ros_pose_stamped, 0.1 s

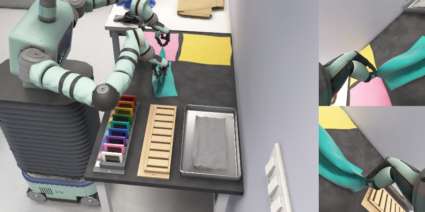R 546 -59 107, -3 0 -100, 100 3 -3, 0, tips 11 27 104, 15 38 104, 6 38 53. L 534 144 126, -4 -1 -100, -98 -19 4, 0, tips 13 -35 102, 14 -48 103, 6 -38 53. Base. Camera 659 -1122 973, -8 71 -70, 99 11 0
right_pose: {position: {x: 0.5462, y: -0.0591, z: 0.1068}, orientation: {x: -0.696, y: -0.718, z: 0.014, w: 0.011}}
right_gripper: {position: 0.0000}
right_thumb: {thumb_x: 0.0111, thumb_y: 0.0268, thumb_z: 0.1043}
right_index: {index_x: 0.0149, index_y: 0.0378, index_z: 0.1037}
right_middle: {middle_x: 0.0056, middle_y: 0.0377, middle_z: 0.0529}
left_pose: {position: {x: 0.5343, y: 0.1436, z: 0.1259}, orientation: {x: 0.772, y: -0.636, z: -0.011, w: 0.015}}
left_gripper: {position: 0.0000}
left_thumb: {thumb_x: 0.0130, thumb_y: -0.0351, thumb_z: 0.1021}
left_index: {index_x: 0.0140, index_y: -0.0480, index_z: 0.1033}
left_middle: {middle_x: 0.0055, middle_y: -0.0380, middle_z: 0.0527}
base: {forward: 0.0000, left: 0.0000, turn_left: 0.000}

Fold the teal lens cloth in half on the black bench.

right_pose: {position: {x: 0.5399, y: -0.0575, z: 0.1173}, orientation: {x: -0.676, y: -0.736, z: 0.018, w: 0.019}}
right_thumb: {thumb_x: 0.0131, thumb_y: 0.0384, thumb_z: 0.1010}
right_index: {index_x: 0.0167, index_y: 0.0294, index_z: 0.1001}
right_middle: {middle_x: 0.0056, middle_y: 0.0375, middle_z: 0.0531}
left_pose: {position: {x: 0.5189, y: 0.1462, z: 0.1362}, orientation: {x: 0.782, y: -0.622, z: -0.017, w: 0.022}}
left_thumb: {thumb_x: 0.0138, thumb_y: -0.0377, thumb_z: 0.1015}
left_index: {index_x: 0.0146, index_y: -0.0458, index_z: 0.1025}
left_middle: {middle_x: 0.0055, middle_y: -0.0380, middle_z: 0.0526}
base: {forward: 0.0000, left: 0.0001, turn_left: 0.000}
